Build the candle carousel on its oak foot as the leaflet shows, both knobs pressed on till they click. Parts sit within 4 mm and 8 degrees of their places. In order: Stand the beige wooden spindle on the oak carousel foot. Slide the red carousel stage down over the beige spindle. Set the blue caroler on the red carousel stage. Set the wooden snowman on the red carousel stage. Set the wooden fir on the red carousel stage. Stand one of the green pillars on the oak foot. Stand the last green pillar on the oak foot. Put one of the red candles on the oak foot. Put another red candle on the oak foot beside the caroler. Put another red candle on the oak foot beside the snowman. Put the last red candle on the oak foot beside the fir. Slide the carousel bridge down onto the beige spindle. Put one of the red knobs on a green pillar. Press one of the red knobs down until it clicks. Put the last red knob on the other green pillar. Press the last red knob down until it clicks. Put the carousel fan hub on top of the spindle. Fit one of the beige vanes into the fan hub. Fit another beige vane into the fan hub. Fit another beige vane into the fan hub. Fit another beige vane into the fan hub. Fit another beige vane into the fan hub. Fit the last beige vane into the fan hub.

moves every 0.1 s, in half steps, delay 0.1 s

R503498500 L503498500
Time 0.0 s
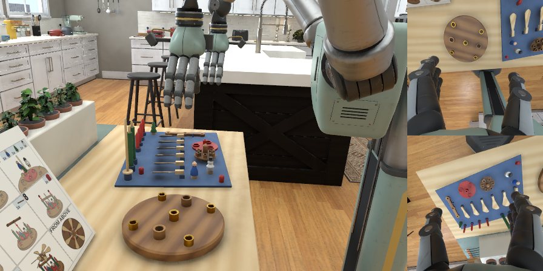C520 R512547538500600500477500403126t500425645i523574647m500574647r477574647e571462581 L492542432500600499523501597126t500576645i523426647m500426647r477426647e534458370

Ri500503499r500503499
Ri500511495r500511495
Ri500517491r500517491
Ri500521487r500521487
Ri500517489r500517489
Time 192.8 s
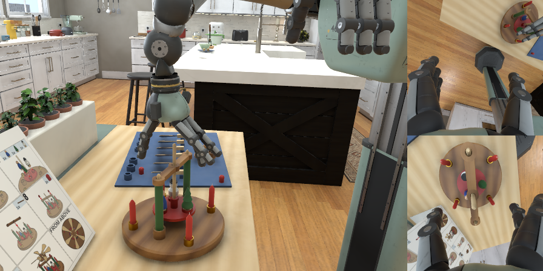C520 R483572416506600499593493464126t500425645i523603629m500574646r477602629e503475482 L538505358501600500473501596126t500576645i523426647m500426647r477426647e609426333

R511464521t500502500m500497500
R528462552t500505500m500494500
R546472585500502500500t500509500m500491500
R554488604t500510500m500490500
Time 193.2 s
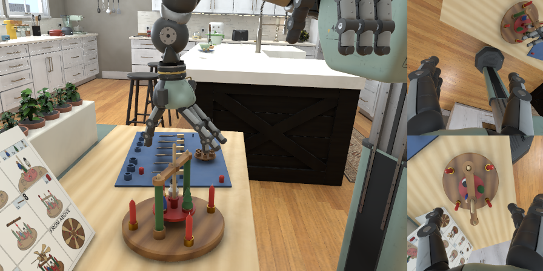C520 R487566424506600499593494464124t500428645i523603629m500569647r477603629e502470489 L539505357501600500473500596126t500576645i523426647m500426647r477426647e609426333

R557502609t500510500m500490500
R559512608t500509500m500490500
R560516606500502500500t500507500m500489500e503504598
R560516606t500506499m500489500
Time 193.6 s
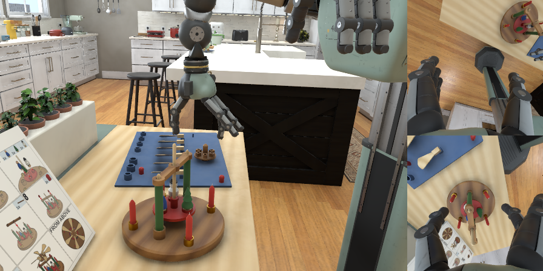C520 R497566444506600498593494463103t500438646i523603629m500559647r477603629e499469513 L538505358501600500473501596126t500576645i523426647m500426647r477426647e609426333

R558520605t500506499m500488500
R555540600500502497500t500507499m500488500
R551560592t500508500m500488500
R540580573t500508500m500488500
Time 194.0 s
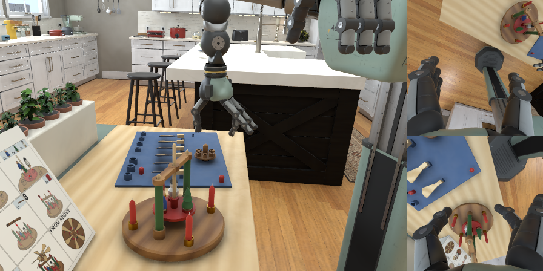C520 R511574469506600497592494462079t500446645i523603629m500543647r477603629e502472535 L539505358501600500473501596126t500576645i523426647m500426647r477426647e609426333

R530598553t500509500m500488500e507556530
R523606535t500509500m500488500
R514602521t500509500m500488500
R507584510499502502500t500509500m500495500
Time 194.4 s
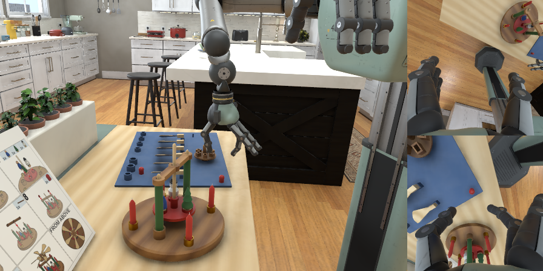C520 R517593479506600498592493462059t500454645i523603629m500531647r477603629e504485543 L538505358501600499473501596126t500576645i523426647m500426647r477426647e609426333

R504562505t500510500m500495500
R503536502t500511500
R504516501t500512500
R503504500t500505500
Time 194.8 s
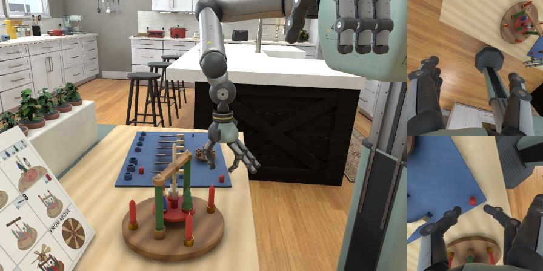C520 R517608480506600497592493461040t500466645i523603629m500523647r477603629e504494542 L538505358501600499473501596126t500576645i523426647m500426647r477426647e609426333

Rt500507498i500499501m500487496r500498502
Rt500502500i500500499m500500499r500501500
Rt500504500m500502500
Rt500505499i500500499m500497499r500499500
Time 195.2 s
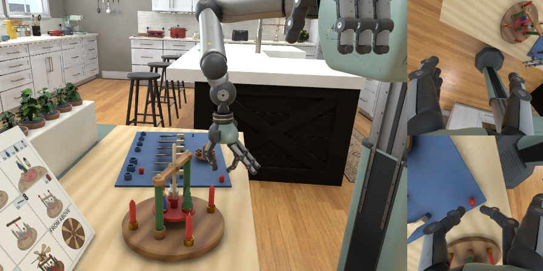C520 R518608480506600497592493461027t500472644i523602630m500516645r477602629e504495542 L538505358501600500473501596126t500576645i523426647m500426647r477426647e609426333

Rt500512496i500499501m500483494r500496503
Rt500502500i500504497m500503501r500501499
R501498498i500503497r500502498
Ri500504496r500503498
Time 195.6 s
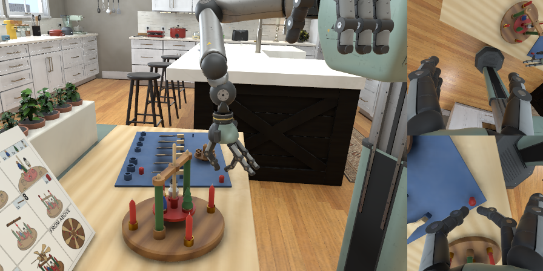C520 R518608480506600497592494461014t500479643i523599633m500511643r477597634e504495542 L538505358501600499473501596126t500576645i523426647m500426647r477426647e609426333

Ri500504496r500504496
Ri500504496
hold
R500506503
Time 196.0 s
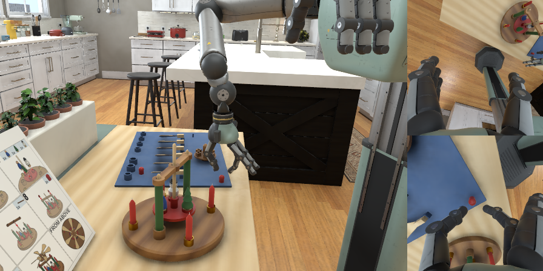C520 R517608480506600497592494461029t500476644i523599632m500523646r477601630e504495542 L538505358501600499473501596126t500576645i523426647m500426647r477426647e609426333

R496520505502498501500
R495528506
R499528504i500504496e497510490
R502522501e497508490
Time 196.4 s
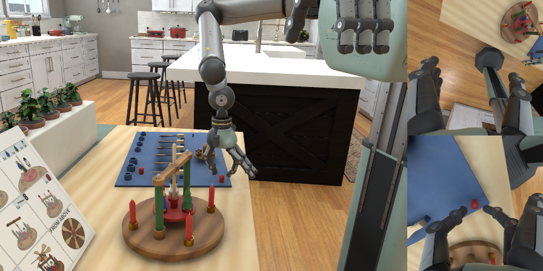C520 R516613481506600498592494462029t500476645i523598633m500523646r477602629e504497541 L538505358501600500473501596126t500576645i523426647m500426647r477426647e609426333

R503510500
Ri500504496
hold
Rt500501500m500499500
Rt500502500m500497499
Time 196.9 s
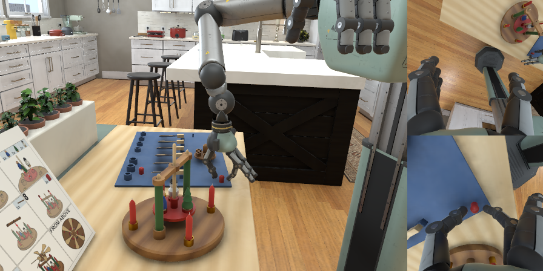C520 R517615481505600498592494462029t500476645i523598633m500523646r477602629e504498540 L538505358501600499473501596126t500576645i523426647m500426647r477426647e609426333

Rt500507498i500502498m500488496r500497503
Rt500499500i500505496m500500501r500501500
Rt500505499i500503497m500493499r500498502
Rt500498501i500503498m500505502r500501499
Ri500504496
